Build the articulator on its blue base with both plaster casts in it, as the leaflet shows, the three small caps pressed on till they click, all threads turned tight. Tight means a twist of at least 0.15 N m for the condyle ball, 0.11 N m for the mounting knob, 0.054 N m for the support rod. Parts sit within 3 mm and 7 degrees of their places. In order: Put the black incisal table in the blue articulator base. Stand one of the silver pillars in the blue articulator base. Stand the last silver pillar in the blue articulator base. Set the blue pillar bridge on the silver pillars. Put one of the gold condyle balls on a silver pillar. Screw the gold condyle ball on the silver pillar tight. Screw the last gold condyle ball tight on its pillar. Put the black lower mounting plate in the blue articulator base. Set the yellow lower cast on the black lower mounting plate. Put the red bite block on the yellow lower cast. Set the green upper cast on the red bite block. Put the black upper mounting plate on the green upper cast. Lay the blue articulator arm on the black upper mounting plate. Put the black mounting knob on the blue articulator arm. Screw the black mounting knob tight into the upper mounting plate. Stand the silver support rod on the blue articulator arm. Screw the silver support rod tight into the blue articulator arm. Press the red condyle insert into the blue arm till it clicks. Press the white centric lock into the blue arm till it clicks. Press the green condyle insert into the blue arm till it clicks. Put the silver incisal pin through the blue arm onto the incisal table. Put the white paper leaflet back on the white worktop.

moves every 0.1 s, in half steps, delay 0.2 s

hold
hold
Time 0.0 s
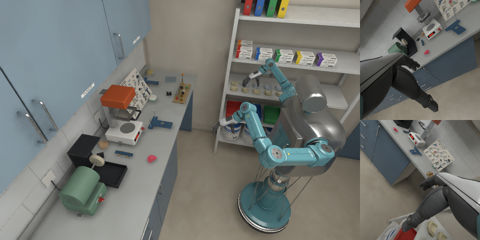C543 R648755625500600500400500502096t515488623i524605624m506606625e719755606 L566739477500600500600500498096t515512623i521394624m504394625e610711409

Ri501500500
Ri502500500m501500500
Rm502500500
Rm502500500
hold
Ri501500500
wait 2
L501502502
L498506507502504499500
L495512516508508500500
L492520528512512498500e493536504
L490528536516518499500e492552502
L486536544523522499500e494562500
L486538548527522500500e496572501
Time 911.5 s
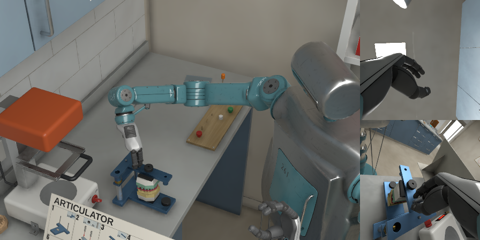C538 R464786558500600500525500403011t515532625i524558625m507559625e515755611 L543716436419447473455584471036t515479624i524428626m506428625e626805453

R500500500500578500500t501510497i499495498m499496498
R502500499500592500500
R501500497500594500500
R499500498500594500500m500496499
R499500498498596501500
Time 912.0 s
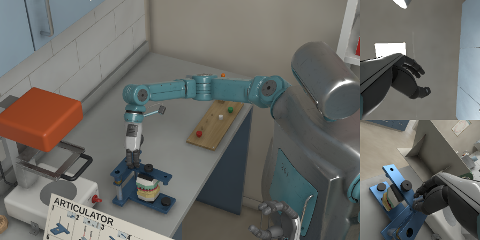C538 R464786558500600501464501407008t514535624i523558625m506559624e525754625 L543716436419447473455584471036t515479624i524428626m506428625e626805453

R500500500498596501500
R500500500498596501500
R499500498500596500500
R499498498500590500500
R499498498500556500500
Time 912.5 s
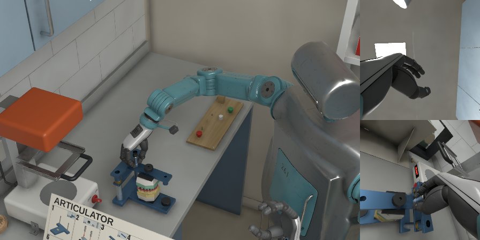C538 R464786558500600500405500469008t514535624i523558625m506559624e525756624 L543716436419447473455584471036t515479624i524428626m506428625e626805453

R500498500500520500500
R500500500500504500500
hold
hold
Rt503507498i500496499m500497499
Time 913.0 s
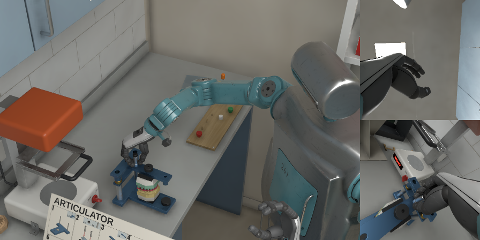C538 R464786558500600500400500503008t513535624i523558625m506559625e523760619 L543716436419447473455584471036t515479624i524428626m506428625e626805453

R500498500502498499500t501502500i500499500m500499500
R500498500500492500500t500499500i500501500m500501500
R500496500500486500500t500499500i499501500m500501500
R500494500500478500500t500499500i500502500m500502500
R500494500500464500500t500498500i500502500m500503500
R500498500499436498500t500497500i500503500m500503500
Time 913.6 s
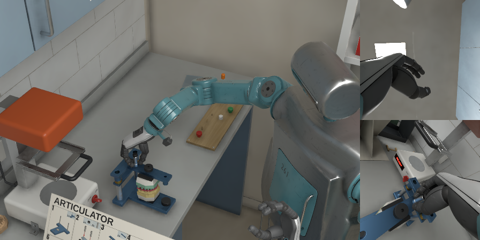C538 R464786558500600500400500495012t513533624i524560625m506560625e523758621 L543716436419447473455584471036t515479624i524428626m506428625e626805453

R501500502499412498500
R499500503500402500500t501498500i500503500m500502500
R498498501498400501500
R497498499497400499500t501499500
R498500501499400498500t501499500
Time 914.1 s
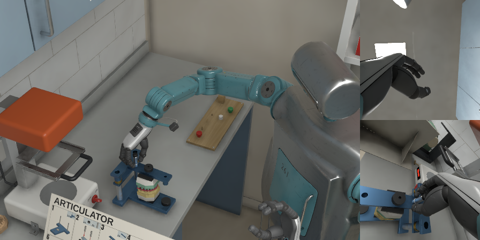C538 R464785558500600501428501431019t514530624i524563625m506564625e527752627 L543716436419447473455584471036t515479624i524428626m506428625e626805453

R500502500500400500500
R499500498498404501500
R501500497500424500500
R502502499500450500500
R500504500501472502500
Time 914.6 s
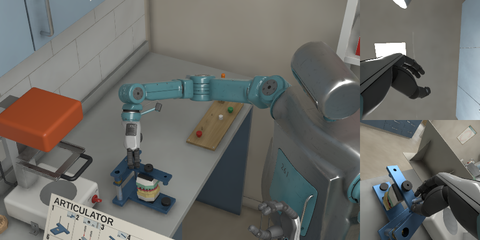C538 R464785558500600499508499400020t515529624i524564625m506564625e517755614 L543716436419447473455584471036t515479624i524428626m506428625e626805453

R501504502503486501500
R500504500502494499500
hold
hold
hold
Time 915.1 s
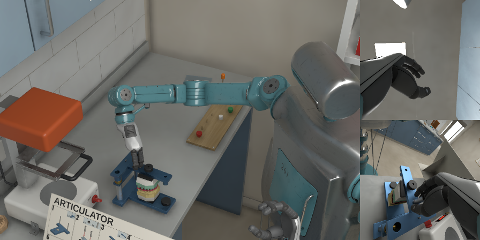C538 R464786558500600500528500404020t515529624i524564625m506564625e514755610 L543716436419447473455584471036t515479624i524428626m506428625e626805453

Rt500505500i500496500m500496500
R499502503501502502500
Rt500505500i500496500m500496500
Rt500499500i500496500m500495500
R502500499500502500500t500501500i500501500m501500500
R502500499500506500500t501505498i500499499m500499499
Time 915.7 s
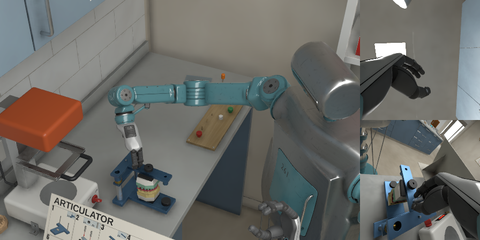C538 R464786558500600500527500404012t515533625i524560625m506560625e515755611 L543716436419447473455584471036t515479624i524428626m506428625e626805453

R500500500500510500500t501510497i499497499m500498498
R500500500500520500500t501507498i500498499
R500500500500550500500
R500500500500580500500i500498499
R502500499500592500500t501506498
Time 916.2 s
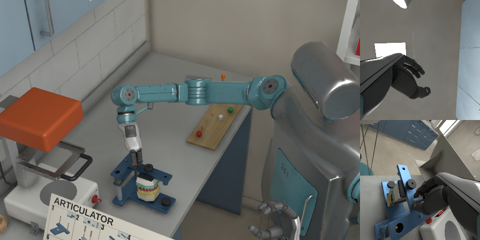C538 R464786558500600501506501400010t515534624i524559625m506559624e518756616 L543716436419447473455584471036t515479624i524428626m506428625e626805453

R502500499498594501500t501507498i499497499m500497499
R500500500498596501500t501508498i499496499
R501500497498596501500
R501500497498594501500
R499500498498594501500t502508498
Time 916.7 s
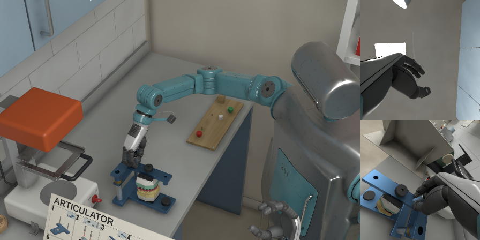C538 R464786558500600501427501431009t514535624i524558624m506559624e527752628 L543716436419447473455584471036t515479624i524428626m506428625e626805453

R499500498500596500500m500496499
R499500498500590500500
R497500499500558500500
R498500501500522500500
R500500500
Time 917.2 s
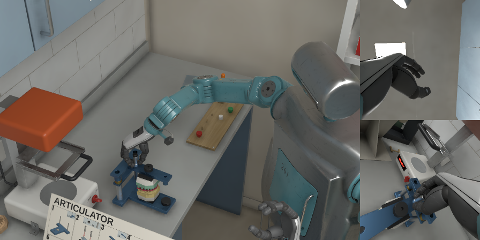C538 R464786558499600500400499501008t514535624i524558624m507559625e523759620 L543716436419447473455584471036t515479624i524428626m506428625e626805453

hold
Rt502507498i499498499m500497499
Rt501502500i500499500m500499500
R500500500500498500500t500499500i500501500m500501500
R500498500500494500500t500499500i500501500m500501500
R500496500500488500500t500498500i500502500m500502500
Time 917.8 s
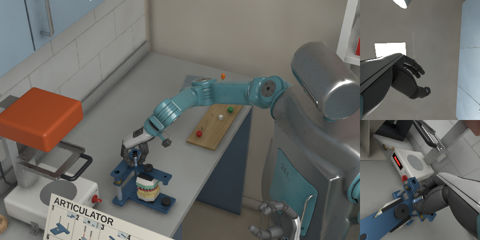C538 R464786558499600500400499502010t514534624i524559625m507559625e523759619 L543716436419447473455584471036t515479624i524428626m506428625e626805453

R500496500499476498500t500498500i500503500m500503500
R500496500499462498500t500497500m500503500
R501498502502438499500m500503500
R501498502500414500500t501498500i500502500
R501500502499402498500
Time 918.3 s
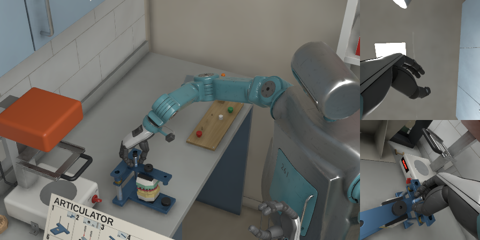C538 R464785558500600501404500471018t514530624i524562625m507563625e525755625 L543716436419447473455584471036t515479624i524428626m506428625e626805453

R498498501499400498500t501499500i500502501
R497498499498400501500
R497500499498398501500
R498500501500398500500
R499500498500402500500
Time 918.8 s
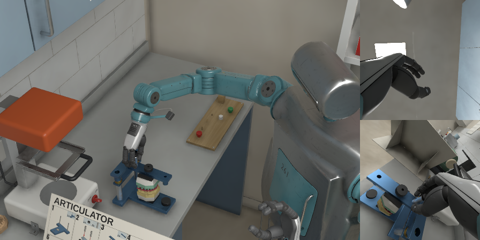C538 R464785558500600501466501406021t515529624i524565626m507564625e524753624 L543716436419447473455584471036t515479624i524428626m506428625e626805453

R501500497500426500500
R502502499500450500500
R501504502502472499500
R500506500502486499500
R500504500
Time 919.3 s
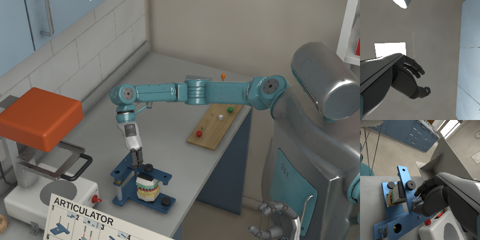C538 R464785558500600500525500403021t515529624i524565626m507564625e515755611 L543716436419447473455584471036t515479624i524428626m506428625e626805453

hold
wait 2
Rt501503500i500496500m500497500
R499502498t501505500i500494500m500495500
Ri500494500m500495500
R500502500t500504500i500495500m500495500
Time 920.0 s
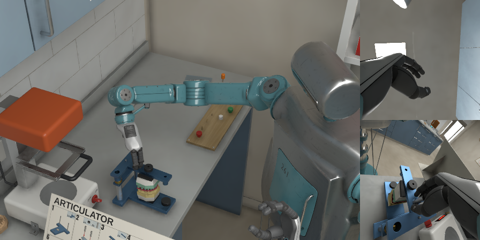C538 R464786558500600500527500404017t515530624i524563626m507563625e514755611 L543716436419447473455584471036t515479624i524428626m506428625e626805453

R500502500501502502500t500502499i500498499m500500499
R500502500501504502500t500506498i499498499m499499499
R500500500500510500500t501510497i499496498m499497498
R500500500499522498500
R500502500500550500500i499495498m500496498
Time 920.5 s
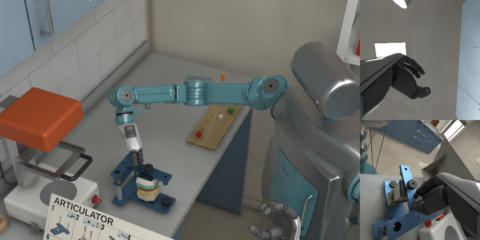C538 R464786558499600501525501403011t515533624i524558625m506559625e515755612 L543716436419447473455584471036t515479624i524428626m506428625e626805453

R500500500500578500500t500505498i499497499m500498499
R500500500498592501500t501506498
R500500500498596501500t501507498i499497499m500497499
R500500500498596501500t502508498i499496499
R501500497498594501500
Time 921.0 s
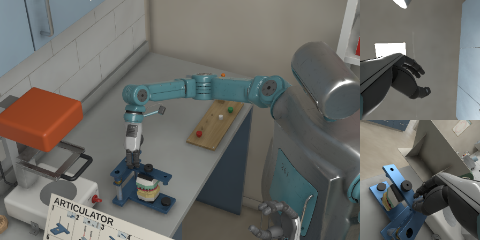C538 R464786558500600501464501407009t514534623i524558625m506559624e525754625 L543716436419447473455584471036t515479624i524428626m506428625e626805453

R501500497498594501500
R499500498498596501500t502508498
R499500498500596500500m500496499
R499500498500590500500
R500500500500558500500
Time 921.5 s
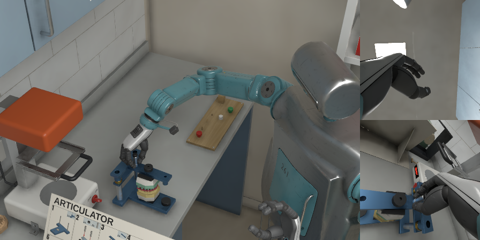C538 R464786558499600501405499468008t514535624i524557625m506559624e525756624 L543716436419447473455584471036t515479624i524428626m506428625e626805453

R500500500
hold
hold
Rt502506499m500497499
R500500500500498500500t501502500i500499500m500499500
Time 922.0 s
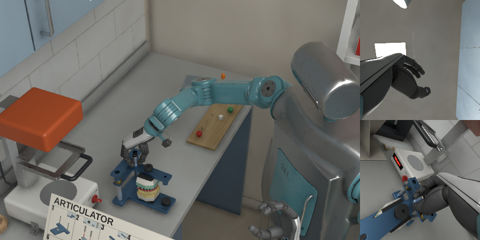C538 R464786558499600501400499502008t514534624i524557625m506559625e522759619 L543716436419447473455584471036t515479624i524428626m506428625e626805453

R500498500500494500500t500499500i500501500m500501500
R500496500500488500500i500501500m500501500
R500496500500476500500t500498500i500502500m500502500
R500494500499462498500t500498500i500503500m500503500
R501498502499438498500t500497500i500504500m500503500
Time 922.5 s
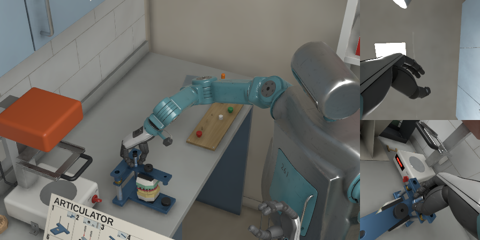C538 R464786558499600501400499492012t514532624i524559625m506560625e524758621 L543716436419447473455584471036t515479624i524428626m506428625e626805453

R501500502500414500500i500504500m500503500
R501500502500402500500t501499500i500503500
R498498501500400500500t501499500
R496498500499400498500i500501500m500501500
R497500499499400498500
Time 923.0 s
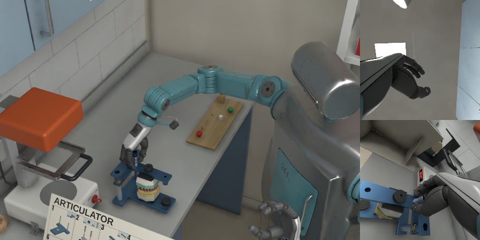C538 R464785558500600501434501425019t514530624i524564625m506564625e527752628 L543716436419447473455584471036t515479624i524428626m506428625e626805453

R499500498500398500500
R502500499500402500500
R502500499500424500500
R500502500500450500500
R500504500500472500500
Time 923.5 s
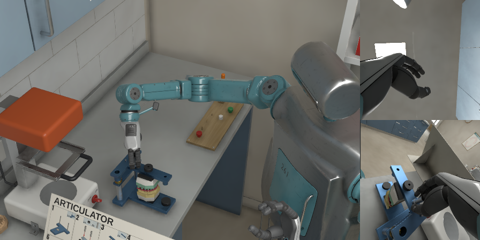C538 R464785558500600500514500401021t515529624i524565625m506565625e517755614 L543716436419447473455584471036t515479624i524428626m506428625e626805453

R500504500503486501500
R500504500
hold
R500500500500500500500
hold
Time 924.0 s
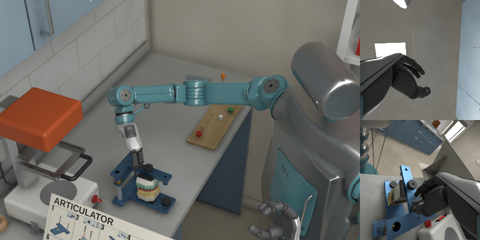C538 R464786558499600500528501404021t515529624i524565625m506565625e514755611 L543716436419447473455584471036t515479624i524428626m506428625e626805453

R500500500t500502500i500497500m500497500
Rt500505500i500495500m500495500
R500502500499502498500i500495500m500495500
Rt500499500i500494500m500495500
R500502500t501502499i500499499m500499499
R500500500500502500500t501506499i499499499m500499499
R500500500500506500500t501510497i499498498m500498498
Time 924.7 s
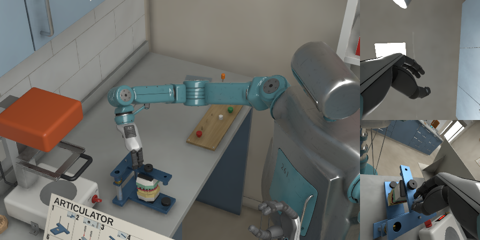C538 R464786558500600500527500404012t515531624i524558626m506559625e514755611 L543716436419447473455584471036t515479624i524428626m506428625e626805453

R500500500500510500500i499497499m500497499
R500500500500520500500t501509497i500496499m500496498
R500500500500550500500
R500500500500580500500t501508498
R502500499500592500500
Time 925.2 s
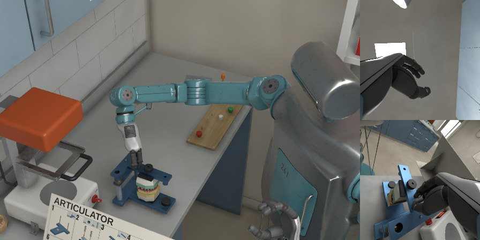C538 R464786558500600500514500401010t515534624i524558625m506559624e518755616 L543716436419447473455584471036t515479624i524428626m506428625e626805453

R502500499500594500500
R502500499498596501500
R502500499498596501500
R502500499500594500500
R499500498500594500500
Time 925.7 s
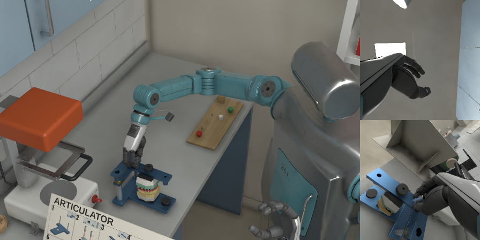C538 R464786558500600501434500425009t514534623i524558625m506559624e528752628 L543716436419447473455584471036t515479624i524428626m506428625e626805453

R499500498500596500500
R499500498500590500500
R499498498500558500500
R500498500500522500500
hold
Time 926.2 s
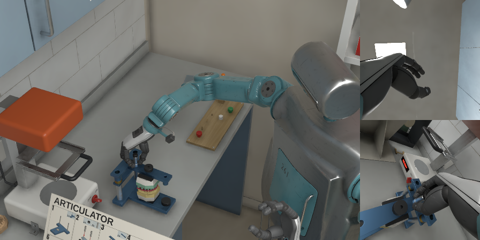C538 R464786558500600500400500498009t514534624i524557625m506559624e523758620 L543716436419447473455584471036t515479624i524428626m506428625e626805453

hold
Rt502506499i499498500m500497499
R500500500500498500500t501502500i500499500m500499500
R500498500500494500500t500499500i500501500m500501500
R500496500500488500500m500501500
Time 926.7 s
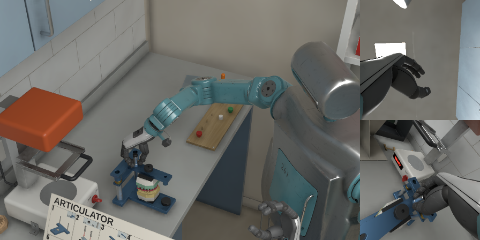C538 R464786558500600499400500502009t514534624i524558625m506559625e523758620 L543716436419447473455584471036t515479624i524428626m506428625e626805453

R498494501500476500500t500498500i500502500m500502500
R500494500500462500500t500498500i500503500m500502500
R500498500502438499500t500498500
R501500502501414497500i500503500m500502500
R499500503499402498500t501499500i500503500m500502500
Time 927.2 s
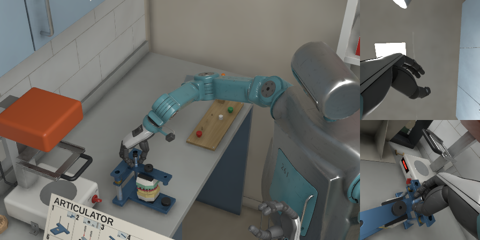C538 R464785558500600500404500470015t513531624i524561625m506562625e525755625 L543716436419447473455584471036t515479624i524428626m506428625e626805453

R498500501498400501500t501499500m500502500
R498498501498400501500t501499500i500502500
R498500501497400499500
R497500499498398501500
R499500498498402501500
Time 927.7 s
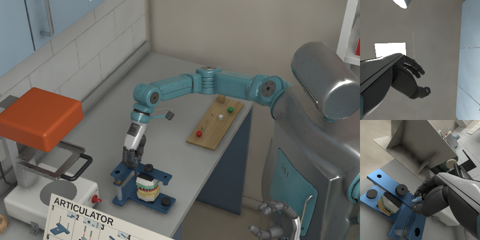C538 R464785558501600500466500406020t514530624i524564625m506564625e524753624 L543716436419447473455584471036t515479624i524428626m506428625e626805453

R501500497500424500500
R502502499500450500500
R501504502503472501500
R501506502503486501500
hold
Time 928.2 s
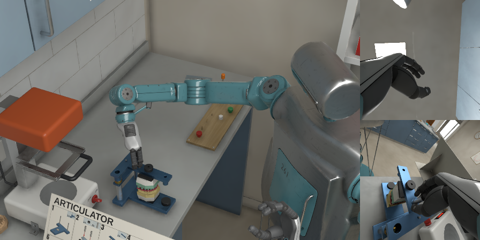C538 R464786558500600499526499403020t515529624i524565625m506564625e515754611 L543716436419447473455584471036t515479624i524428626m506428625e626805453

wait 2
Rt501504500i500496500m500496500
R500502500
Rt500504500i500496500m500496500
Rt500499500i500496500m500496500
R499500498500502500500t500498500i500496500m500496500
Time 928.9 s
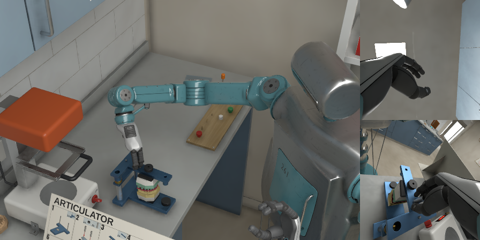C538 R464786558500600500528500404014t515532624i524561625m506561625e515755611 L543716436419447473455584471036t515479624i524428626m506428625e626805453

R499500498500506500500t500502500i499500500m500501500
R500500500500512500500t501507499i499500499m500499499
R500500500500522500500t501511497i499498498m500498498
R500502500500550500500i499497499m500496498
R500500500501578502500t501509497i499496499
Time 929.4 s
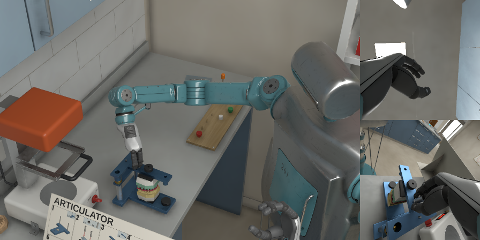C538 R464786558500600500521500402011t515533624i523559625m507559625e516755613 L543716436419447473455584471036t515479624i524428626m506428625e626805453

R502500499501592502500
R502500499500594500500t501508498e542474555
R499500498497594499500
R499500498498596501500
R502500499498596501500
